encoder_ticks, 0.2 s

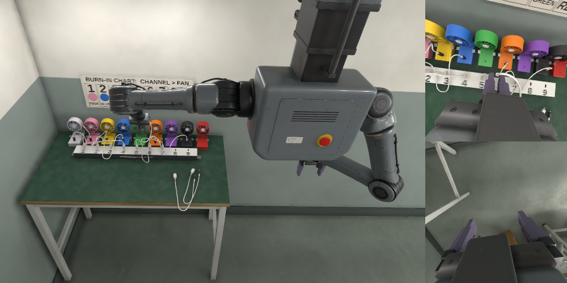R joints -25 26 -33 127 71 -96 -30, 219 -235 126, 0 0 -100, 0 -100 0, 94. L joints 46 81 -77 82 -29 0 86, 490 592 193, 50 -3 -87, -6 -100 0, 11. Torso joints 599. Base. Camera -776 371 1133, 77 -9 -63, -6 -100 7
1767,2339,1677,3490,2850,951,1704,94,2568,2969,1176,2986,1720,2045,3025,11,599,0,0,2048

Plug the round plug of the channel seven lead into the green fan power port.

1767,2339,1677,3490,2850,951,1704,94,2561,2953,1187,2984,1724,1980,3108,0,599,0,0,2048
